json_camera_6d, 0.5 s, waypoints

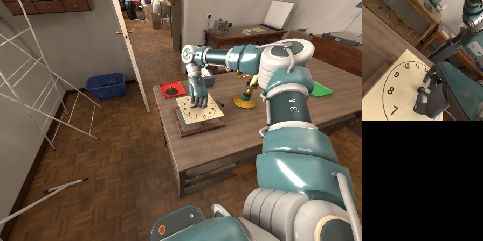R 87 -75 592, -3 67 74, 30 72 -63, 15, tips 18 25 107, 17 68 108, 6 43 74, -10 40 65, -22 39 59. Base. Head -20 50. Camera 1356, 0 -64 -77
{"arm": {"position": [0.087, -0.075, 0.592], "rotation": [0.954, -0.200, 0.223, 0.298, 0.718, -0.630], "gripper": 0.015, "thumb": [0.018, 0.025, 0.107], "index": [0.017, 0.068, 0.108], "middle": [0.006, 0.043, 0.074], "ring": [-0.010, 0.040, 0.065], "little": [-0.022, 0.039, 0.059]}, "base": [0.000, 0.000, 0.000], "head": [-0.348, 0.874]}

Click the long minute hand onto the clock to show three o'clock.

{"arm": {"position": [0.117, -0.105, 0.594], "rotation": [0.704, -0.527, 0.476, 0.710, 0.531, -0.463], "gripper": 0.016, "thumb": [0.017, 0.024, 0.107], "index": [0.017, 0.069, 0.109], "middle": [0.006, 0.043, 0.074], "ring": [-0.010, 0.040, 0.066], "little": [-0.021, 0.040, 0.059]}, "base": [0.000, 0.000, 0.000], "head": [-0.347, 0.873]}
